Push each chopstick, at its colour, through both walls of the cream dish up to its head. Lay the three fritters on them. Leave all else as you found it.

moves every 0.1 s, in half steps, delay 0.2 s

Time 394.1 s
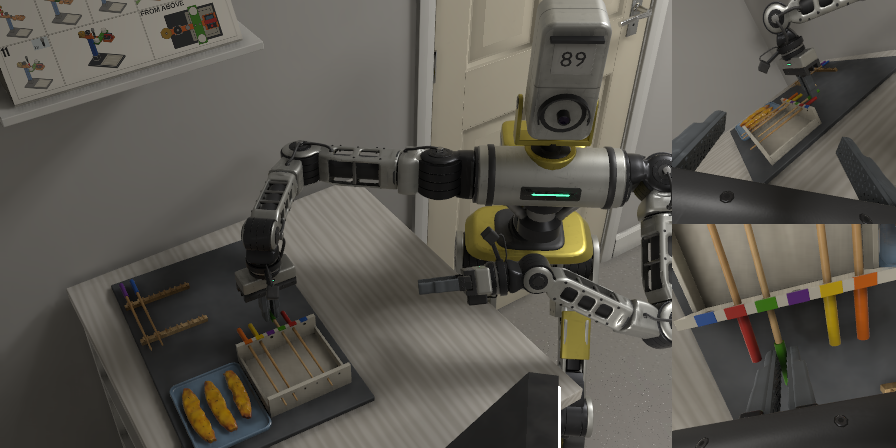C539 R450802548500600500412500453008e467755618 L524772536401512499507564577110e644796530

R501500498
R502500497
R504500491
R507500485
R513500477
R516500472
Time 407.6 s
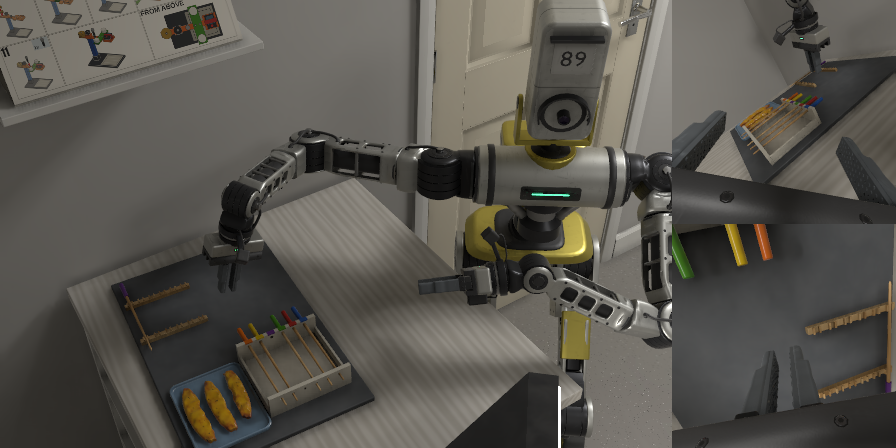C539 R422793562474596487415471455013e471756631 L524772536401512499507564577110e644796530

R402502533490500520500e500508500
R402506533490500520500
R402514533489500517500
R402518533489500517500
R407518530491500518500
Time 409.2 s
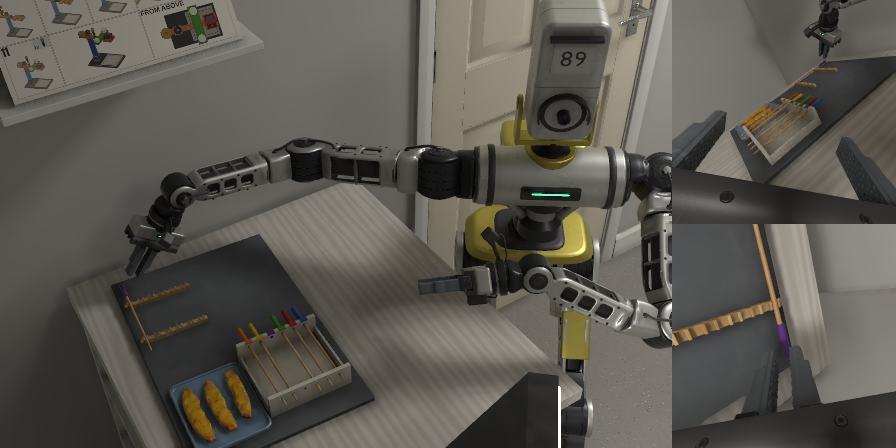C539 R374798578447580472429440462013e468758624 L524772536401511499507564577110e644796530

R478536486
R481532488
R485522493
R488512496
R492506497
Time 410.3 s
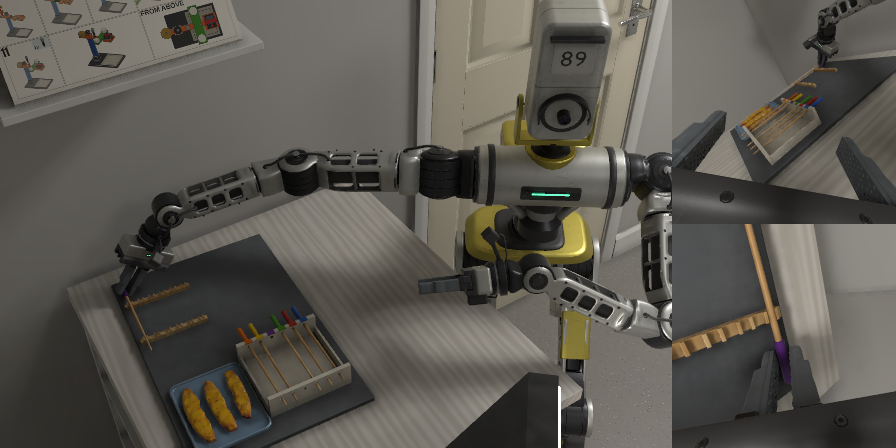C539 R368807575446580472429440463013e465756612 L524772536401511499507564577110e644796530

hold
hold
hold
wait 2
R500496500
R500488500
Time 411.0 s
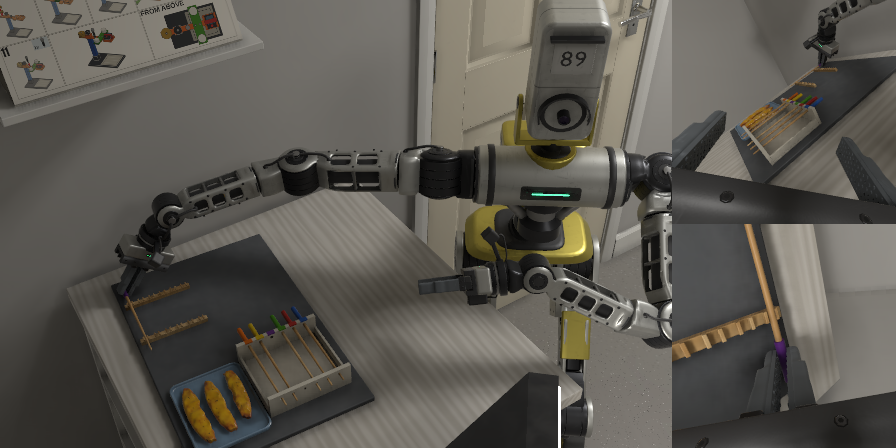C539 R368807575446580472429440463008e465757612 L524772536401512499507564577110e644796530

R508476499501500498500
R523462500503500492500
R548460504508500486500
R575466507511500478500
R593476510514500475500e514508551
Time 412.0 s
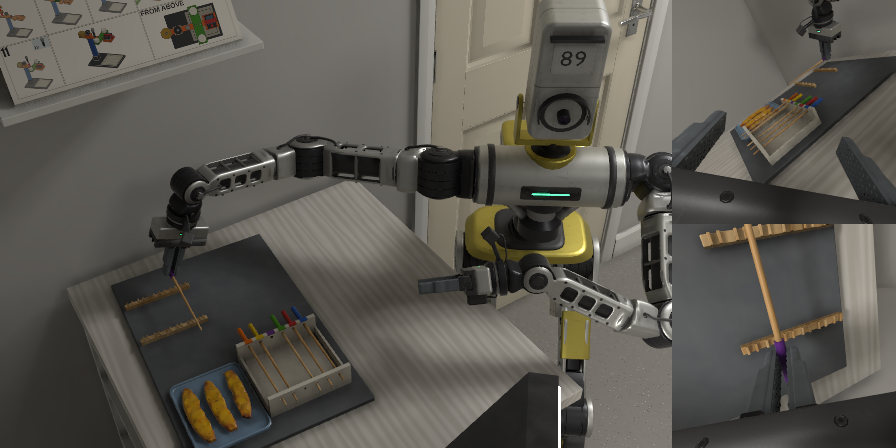C539 R400796577473596487416470455008e470758629 L524772536401512499507564577110e644796530

R598510507515500471500
R582518505512500474500e507506513
R562520504509498479500
R539518502505498486500
R522514501503500492500
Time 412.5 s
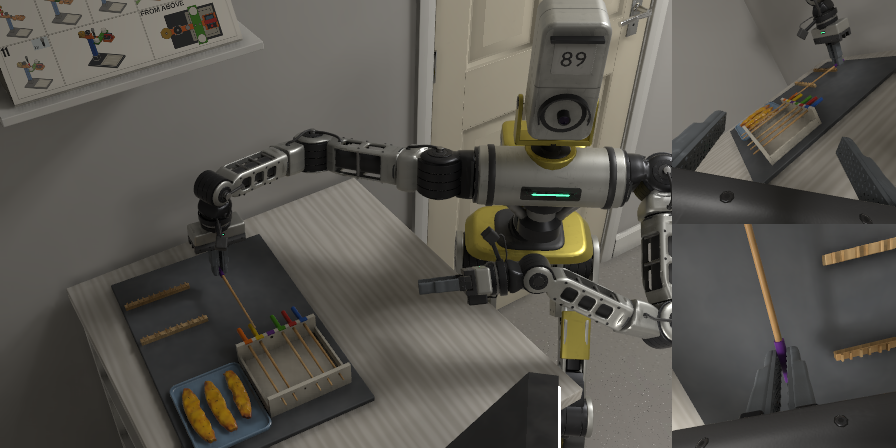C539 R424799580497600499412496453008e472759633 L524772536401512499507564577110e644796530

R510506500
hold
hold
hold
R502502494
R507504488
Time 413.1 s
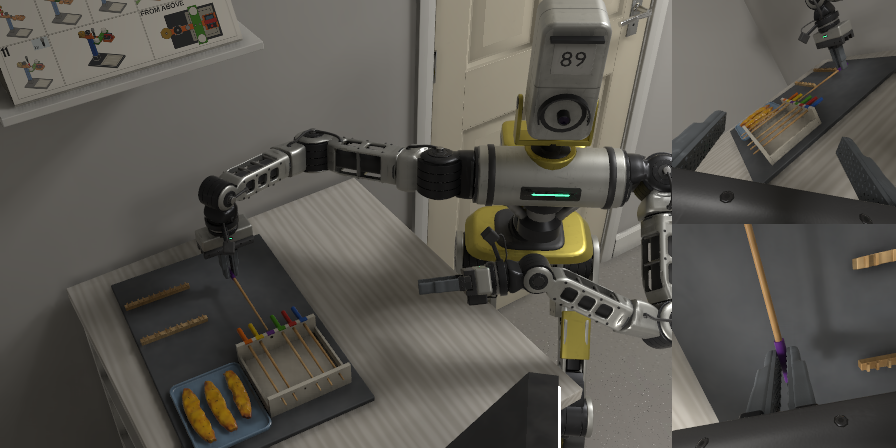C539 R427801580500600500412500453008e472759634 L524772536401512499507564577110e644796530

R508502483
R510500480
R518500466
R528500451
R533500437
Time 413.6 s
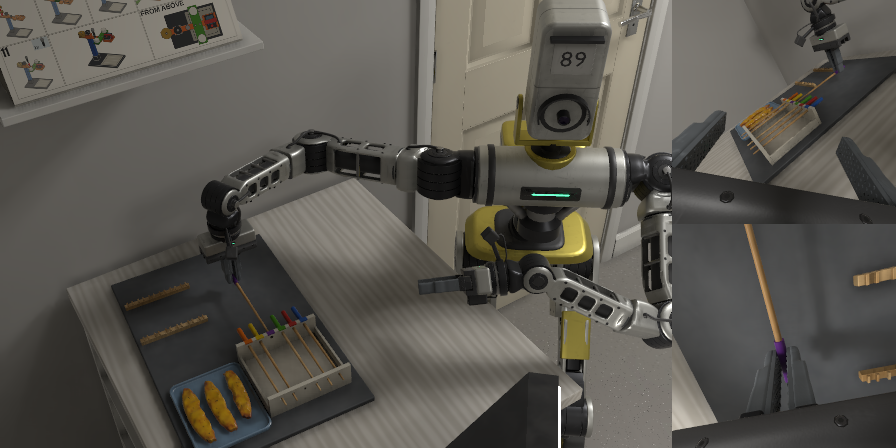C539 R430801574500600500412500453008e471758632 L524772536401512499507564577110e644796530

R537500432
R538500431
R537500432
R534500435
R532500441
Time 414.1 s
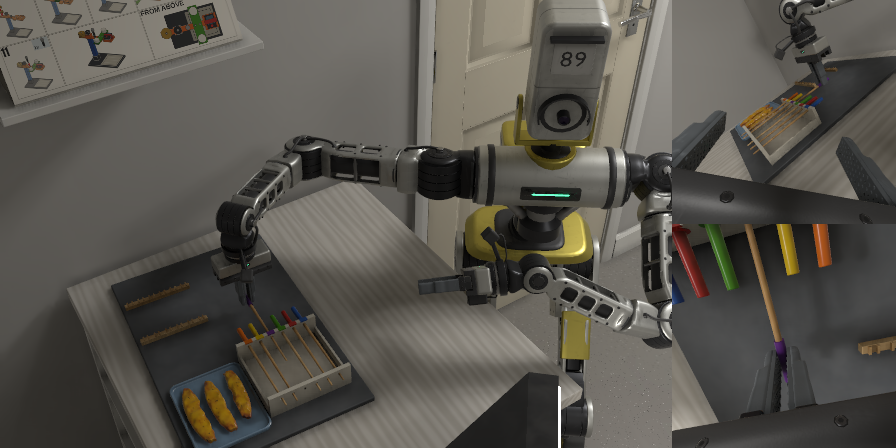C539 R439801556500600500412500453008e467755621 L524772536401512499507564577110e644796530

R524498455
R513498473
R506500489
R502500497
R500500500
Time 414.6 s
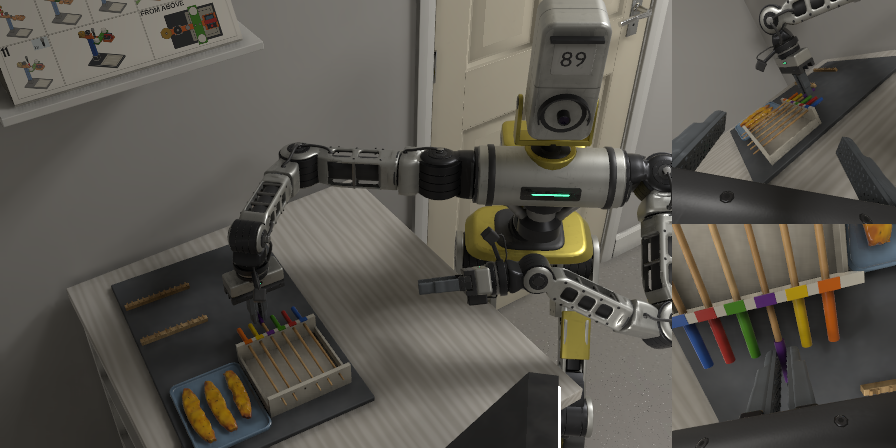C539 R445801546500600500412500453008e466754614 L524772536401512499507564577110e644796530

hold
hold
R499500502502500501500
R499498502
R500498500502500501500
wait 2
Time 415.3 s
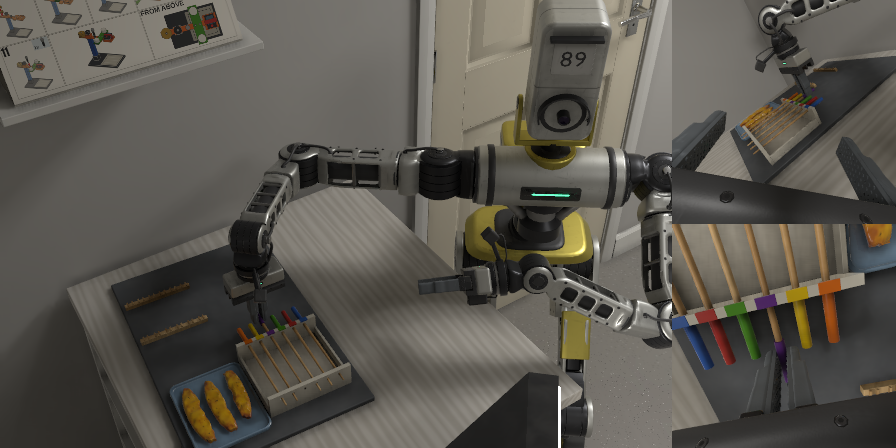C539 R445801546499600501412500453008e466754614 L524772536401512499507564577110e644796530

hold
R502500497
R505500494
R507500490
R508500486
R511500478
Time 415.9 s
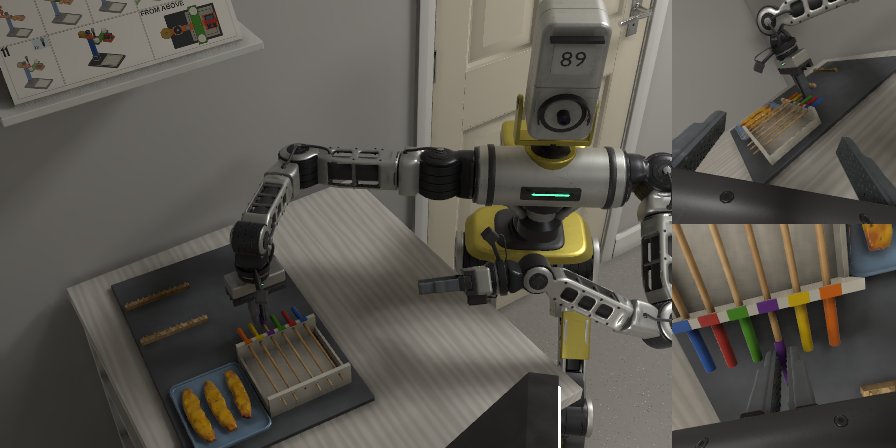C539 R446801544499600501412500453008e466754613 L524772536401512499507564577110e644796530

R516500472
R513500477
R507500485
R503500492
hold
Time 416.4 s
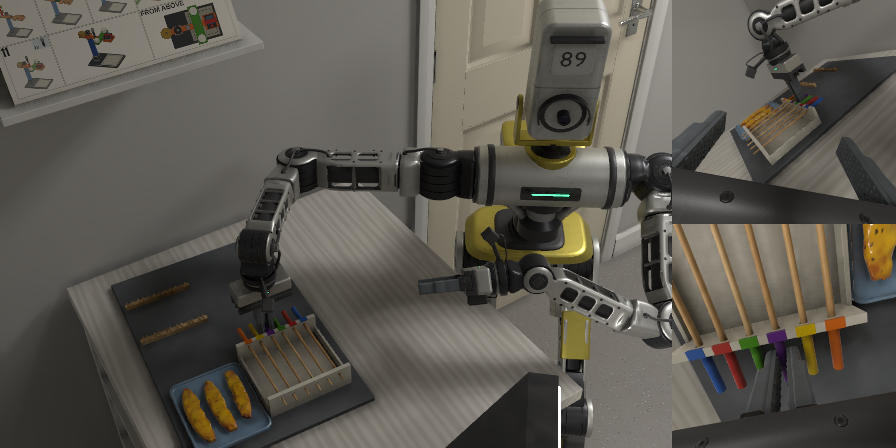C539 R449801539499600501412500453008e465753608 L524772536401512499507564577110e644796530

hold
R501500498500500500510
R501500498500500500505
hold
hold
R500492500
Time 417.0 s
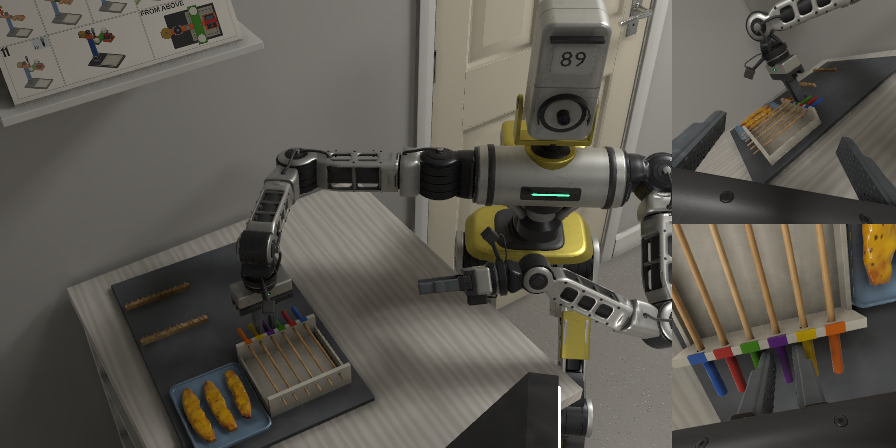C539 R449801538499600501412500453013e465753608 L524772536401512499507564577110e644796530

R501476498
R512464484499500502507
R527464461496500505500
R540474438494500508509
R551488423494500511500
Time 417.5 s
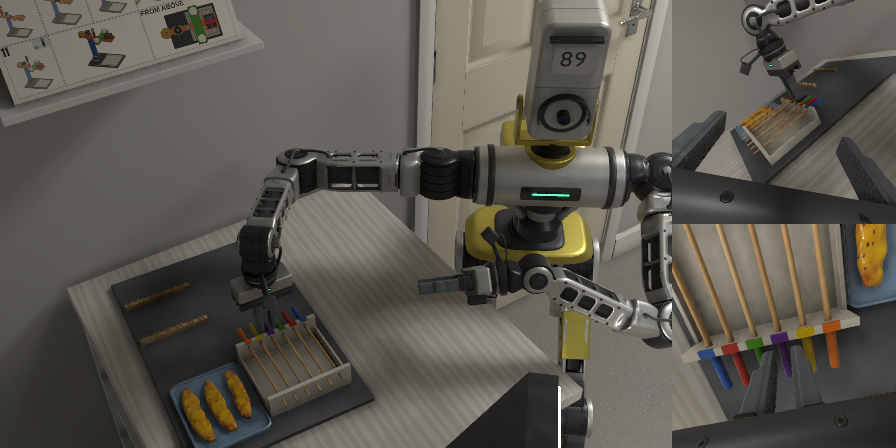C539 R451795536498600500412499453020e465752604 L524772536401512499507564577110e644796530

R556496417494500511508e505484434
R558498414494500511500e511480430
R558498414493500510500e513484427
R557498415492500511500e517488428
R550500425493500510500e520488435
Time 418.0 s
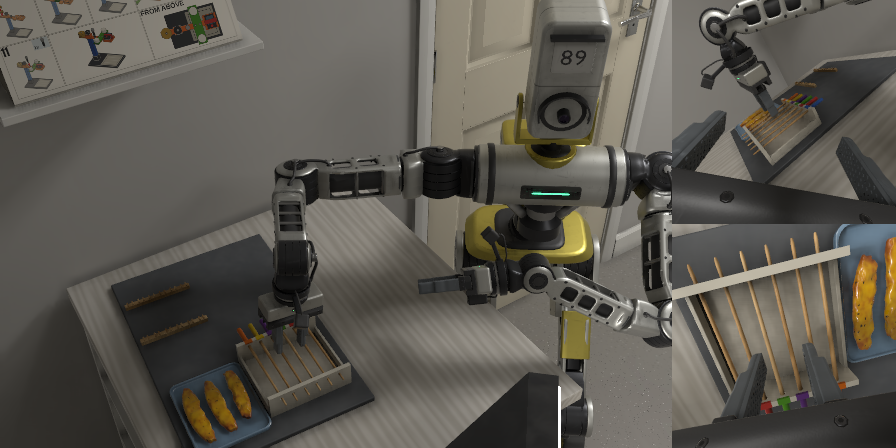C539 R465792514488599495412487453037e466748585 L524772536401512499507564577110e644796530

R539500442495498506500e520488445
R524500465496500505500e513494467
R510498487
R501500498
hold
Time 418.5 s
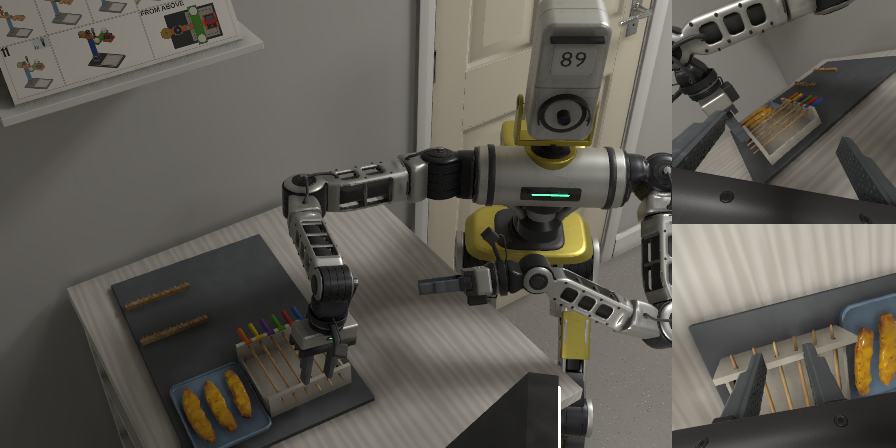C539 R476792498481598490414479454037e470746573 L524772536401511499507564577110e644796530

hold
R497510500
R494522498
R491534498
R491540498
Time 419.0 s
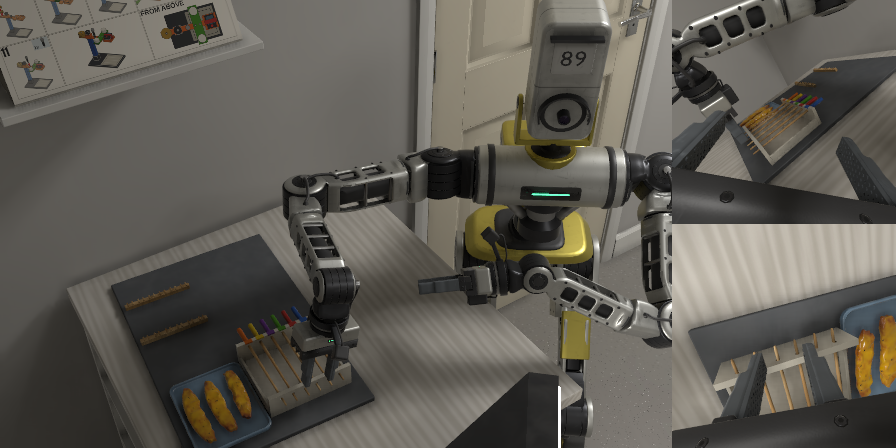C539 R475794498482598490414479454037e470747573 L524772536401512499507564577110e644796530

R490532503
R490522507
R488510516
R484504528
R473504552
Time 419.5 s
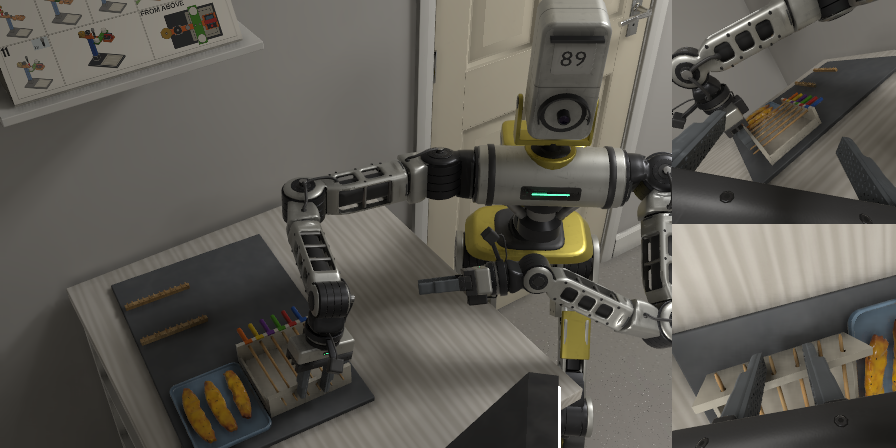C539 R473801498482598489414479454037e469749575 L524772536401511499507564577110e644796530

R460504572
R453502585
R451500591
R450498592
R450498592
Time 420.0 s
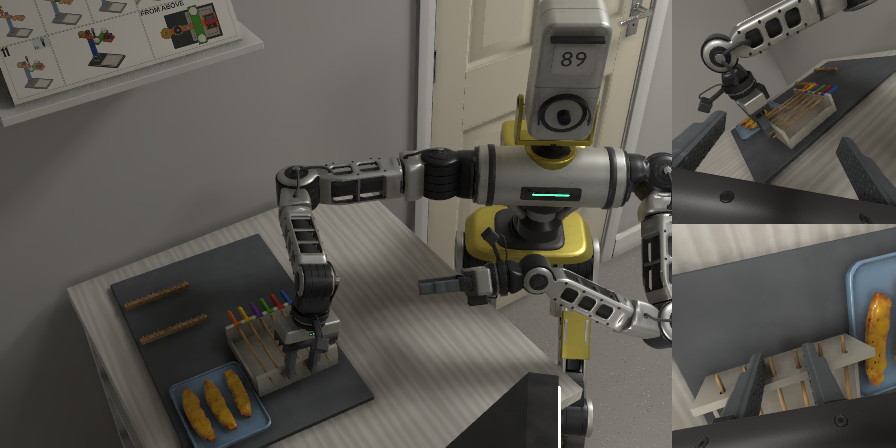C539 R464802515482598489414479454037e465751593 L524772535401511499507564577110e644796530

R450500592
R451500591
R453498592e514516584
R451498594e517520581
R451500594
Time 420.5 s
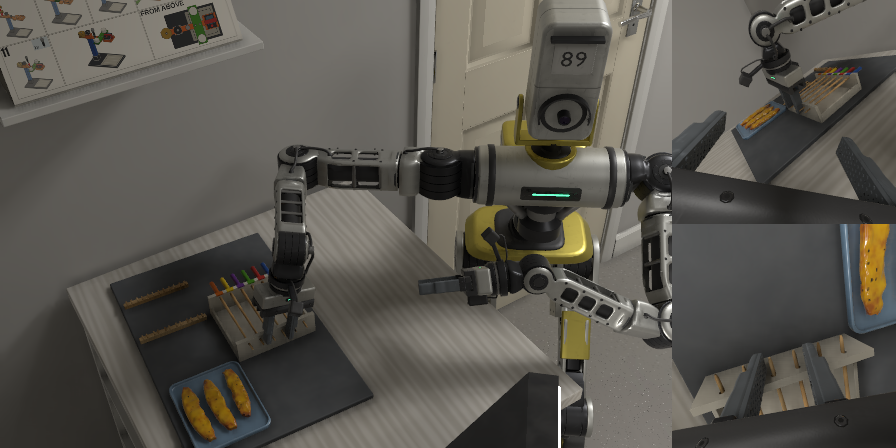C539 R453802538482598489414479454037e466754616 L524772535401511499507564577110e644796530

R453500592
R453500588
R457498580e522512550
R463498568e522512544
R472500557e517508531
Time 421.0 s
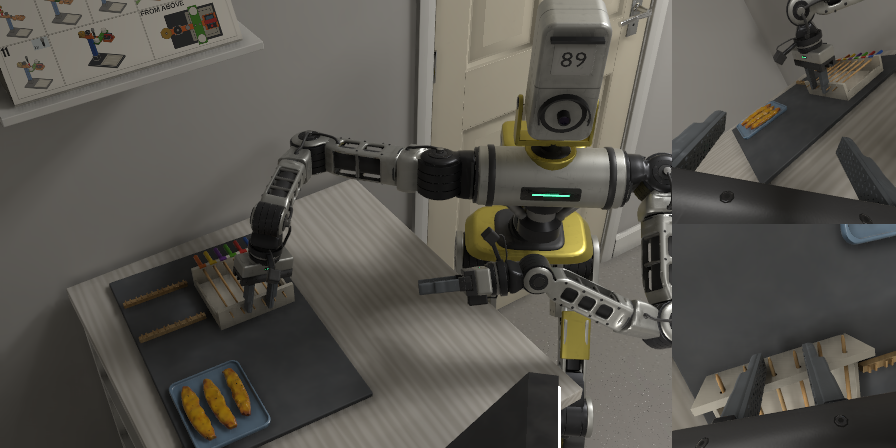C539 R441802559482598489414479454037e472758633 L524772536401511499507564577110e644796530

R480500543
R487500527
R493500512
R500498500
R505486496
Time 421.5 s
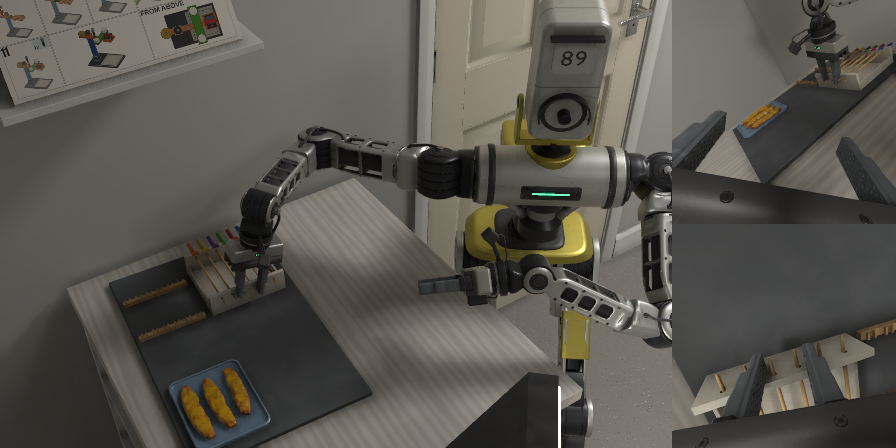C539 R438802566482598489414479454037e475759638 L524772536401511499507564577110e644796530

R508472496
R511456496
R513448490501500498493
R512460464499498494500e481496463
R507478435497498490494e474494445
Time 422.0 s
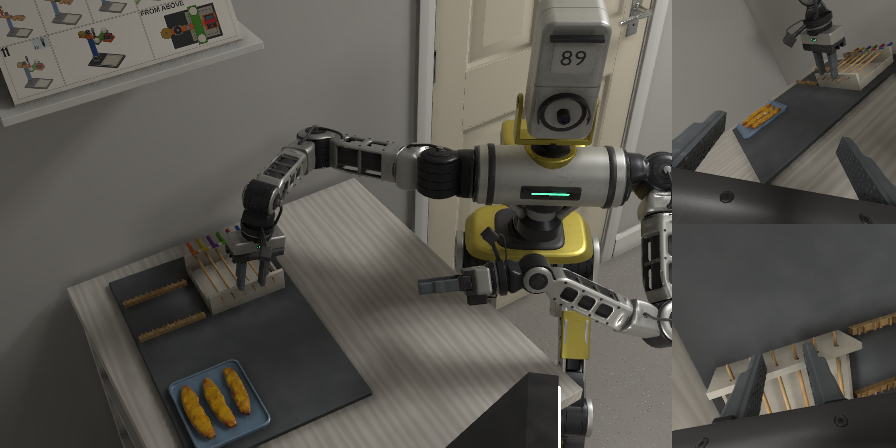C539 R440793565482598490413479454033e473758636 L524772536401512499507564577110e644796530

R505494414497500488500e470488424
R506504404497500488487
R504510400495500486500
R503510397495500486500
R505510398494500488500
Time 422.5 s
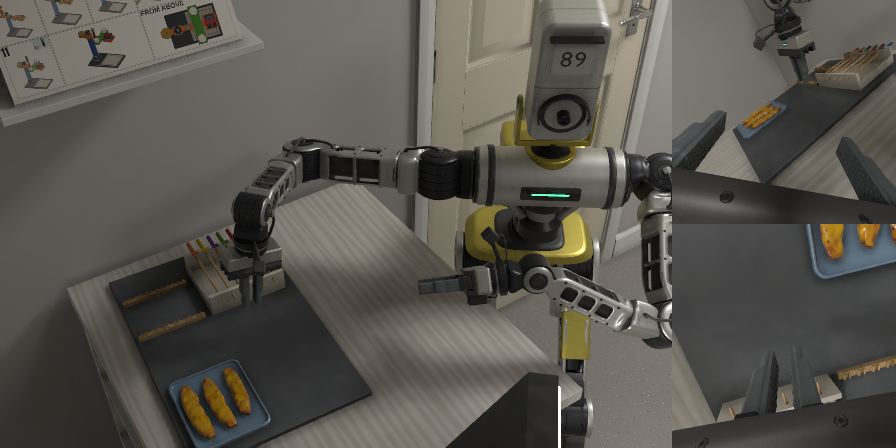C539 R442791542493599487412488454014e466754615 L524772536401512499507564577110e644796530

R505510398494498488500
R504510400495498486500
R504508402495500486500
R505506421496500492500e513486420
R502504444496500495500
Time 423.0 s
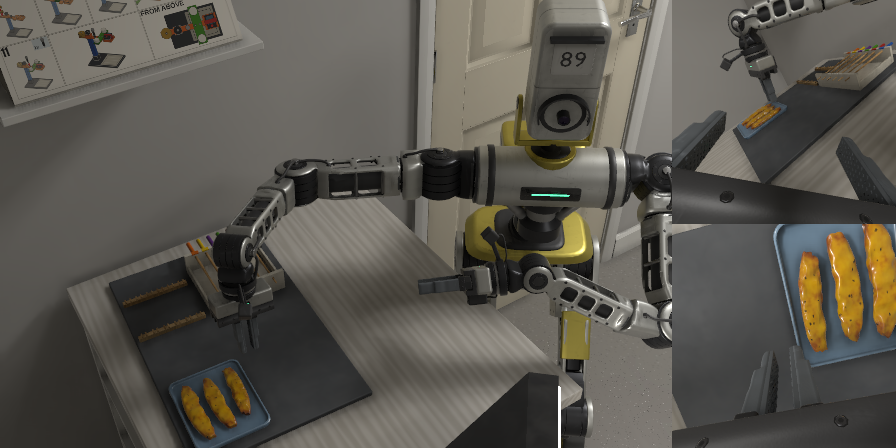C539 R443794514507598483411498454014e466751589 L524772536401512499507564577110e644796530

R499502472
R499502492498500499500
hold
hold
R505508494503500502500
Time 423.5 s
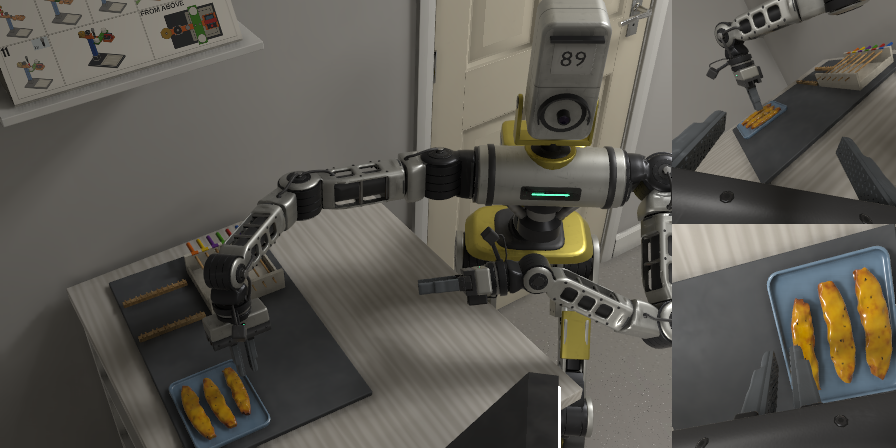C539 R443794506510598482411500454014e468749581 L524772536401512499507564577110e644796530

R511518486506500505500
R520528477509498504500
R523534473511498506500
R519536475509498504500
R513536483506498502500
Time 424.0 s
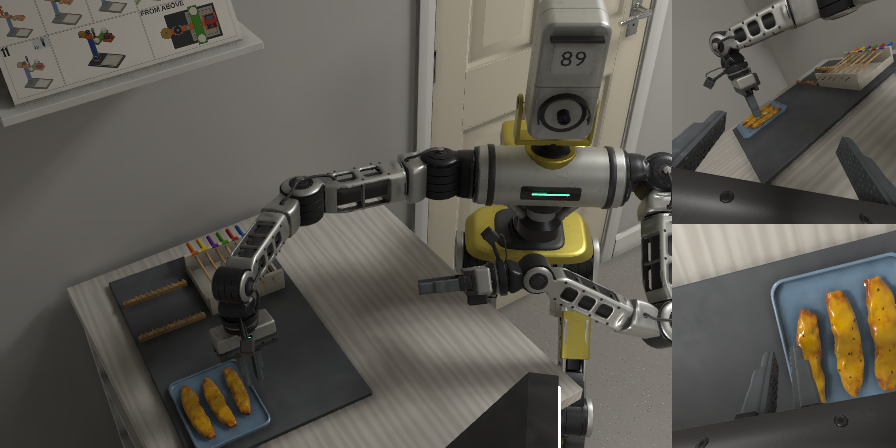C539 R447800501506599488412500453014e470750575 L524772536401512499507564577110e644796530

R506532492503500502500
R502526497
R502518497
R501510498
R498504499
